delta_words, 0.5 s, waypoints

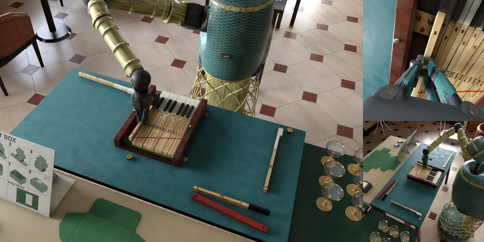R -163 1165 1105, -3 100 -5, 93 1 -36, 11. Base. Camera 2050, 2 73 68, 100 -2 0

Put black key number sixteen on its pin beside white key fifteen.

R right 1 down 8 ccw 1 open 15 B500500500
